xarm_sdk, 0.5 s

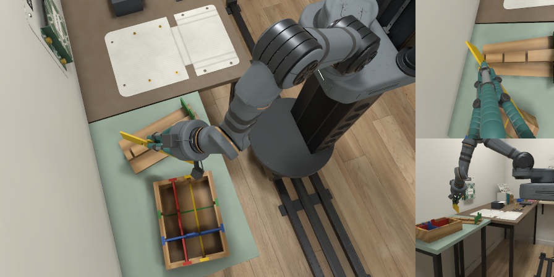R 646 104 159, 57 -45 -69, -63 -78 0, 10. Base. Camera 601 475 1024, -11 -36 -93, -95 32 -1
arm.set_servo_cartesian([646.3, 103.9, 159.0, -179.6, -46.7, -39.1])
arm.set_gripper_position(66)
base.move(0.0, 0.0, 0.0)

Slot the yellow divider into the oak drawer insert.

arm.set_servo_cartesian([640.7, 148.7, 159.3, -179.8, -46.5, -17.2])
arm.set_gripper_position(1)
base.move(0.0, 0.1, 0.0)
